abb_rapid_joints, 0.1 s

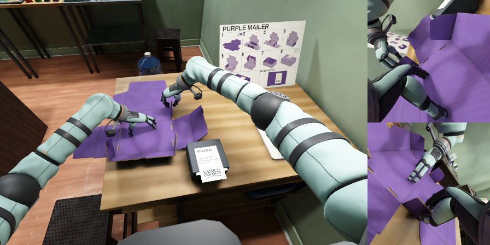R joints 73 24 -58 42 119 -68 -49, 624 -55 876, 12 0 -99, 11 99 1, 13, tips 13 26 104, 18 52 105, 3 52 105. L joints 49 28 -37 74 94 -77 -22, 539 74 833, 1 -2 -100, -25 97 -2, 81, tips 13 9 102, 18 -89 104, 3 -91 105. Torso joints 266. Base. Head -10 46. Camera 122 -13 1387, 61 -12 -78, -17 -99 2
T_ROB_R: MoveAbsJ [73.0,23.9,-57.8,42.2,118.7,-68.3,-48.9], vmax, fine, tool0;
T_ROB_R: g_MoveTo 12.8;
T_ROB_R: Set_thumb [12.7,26.3,104.2];
T_ROB_R: Set_index [17.9,51.9,105.1];
T_ROB_R: Set_middle [3.5,51.7,105.2];
T_ROB_L: MoveAbsJ [49.1,27.7,-37.1,73.5,93.5,-76.9,-22.1], vmax, fine, tool0;
T_ROB_L: g_MoveTo 80.6;
T_ROB_L: Set_thumb [13.1,8.5,102.4];
T_ROB_L: Set_index [17.5,-88.9,103.9];
T_ROB_L: Set_middle [3.1,-90.5,104.6];
Set_torso [266.5];
Set_base [0.0,0.0,0.0];
Set_head [-9.9,45.9];

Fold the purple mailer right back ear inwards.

T_ROB_R: MoveAbsJ [73.2,23.6,-57.6,41.5,118.9,-68.5,-49.2], vmax, fine, tool0;
T_ROB_R: g_MoveTo 12.9;
T_ROB_R: Set_thumb [12.8,26.3,104.1];
T_ROB_R: Set_index [17.9,51.5,105.1];
T_ROB_R: Set_middle [3.5,50.9,105.2];
T_ROB_L: MoveAbsJ [49.1,27.2,-37.4,72.4,93.2,-76.7,-22.5], vmax, fine, tool0;
T_ROB_L: g_MoveTo 70.6;
T_ROB_L: Set_thumb [14.0,5.3,103.4];
T_ROB_L: Set_middle [3.2,-86.4,107.0];
Set_base [0.1,-0.1,0.0];
